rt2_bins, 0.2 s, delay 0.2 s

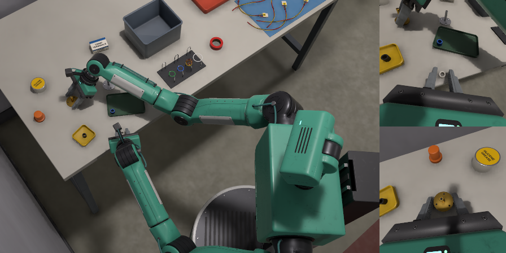R 832 -408 16, 54 35 -77, 55 -84 0, 49. L 619 -279 20, 21 -72 -67, -96 -27 0, 27. Camera 450 397 1596, -5 -42 -91, -100 -4 8

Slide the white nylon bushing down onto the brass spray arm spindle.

0 127 128 144 128 127 135 165 128 128 128 128 128 128 192
